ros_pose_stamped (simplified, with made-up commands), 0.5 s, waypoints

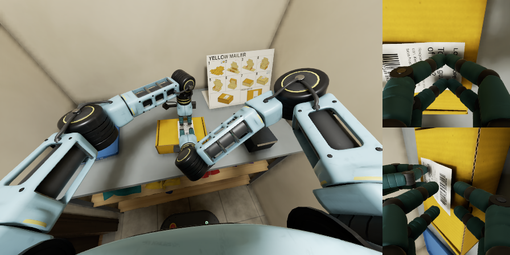R 432 -21 928, 79 1 -62, -62 -2 -79, 17, tips 19 -17 131, 19 17 131, -19 18 131, -19 -17 131. L 533 -21 915, 0 0 -100, 100 0 0, 0, tips 19 5 131, 19 -7 131, -19 -4 131, -19 8 130. Base. Head -6 52. Camera 125 -8 1393, 61 -6 -79, -10 -99 0
right_pose: {position: {x: 0.4324, y: -0.0210, z: 0.9278}, orientation: {x: -0.642, y: 0.629, z: -0.311, w: 0.309}}
right_gripper: {position: 0.0170}
right_thumb: {thumb_x: 0.0187, thumb_y: -0.0166, thumb_z: 0.1309}
right_index: {index_x: 0.0186, index_y: 0.0167, index_z: 0.1307}
right_middle: {middle_x: -0.0186, middle_y: 0.0180, middle_z: 0.1314}
right_ring: {ring_x: -0.0186, ring_y: -0.0167, ring_z: 0.1312}
left_pose: {position: {x: 0.5329, y: -0.0206, z: 0.9148}, orientation: {x: -0.707, y: -0.707, z: -0.001, w: 0.000}}
left_gripper: {position: 0.0000}
left_thumb: {thumb_x: 0.0188, thumb_y: 0.0053, thumb_z: 0.1305}
left_index: {index_x: 0.0186, index_y: -0.0071, index_z: 0.1311}
left_middle: {middle_x: -0.0186, middle_y: -0.0045, middle_z: 0.1309}
left_ring: {ring_x: -0.0186, ring_y: 0.0082, ring_z: 0.1304}
base: {forward: 0.0000, left: 0.0000, turn_left: 0.000}
head: {pan: -0.103, tilt: 0.908}

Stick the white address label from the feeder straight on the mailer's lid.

right_pose: {position: {x: 0.3867, y: -0.0335, z: 0.9513}, orientation: {x: -0.680, y: 0.679, z: -0.194, w: 0.196}}
right_gripper: {position: 0.0173}
right_thumb: {thumb_x: 0.0187, thumb_y: -0.0165, thumb_z: 0.1303}
right_index: {index_x: 0.0186, index_y: 0.0158, index_z: 0.1302}
right_middle: {middle_x: -0.0186, middle_y: 0.0178, middle_z: 0.1315}
right_ring: {ring_x: -0.0186, ring_y: -0.0166, ring_z: 0.1306}
left_pose: {position: {x: 0.5332, y: -0.0196, z: 0.9072}, orientation: {x: -0.708, y: -0.707, z: 0.000, w: 0.001}}
left_thumb: {thumb_x: 0.0188, thumb_y: -0.0189, thumb_z: 0.1152}
left_index: {index_x: 0.0186, index_y: 0.0282, index_z: 0.1048}
left_middle: {middle_x: -0.0186, middle_y: 0.0300, middle_z: 0.1037}
left_ring: {ring_x: -0.0186, ring_y: -0.0271, ring_z: 0.1052}
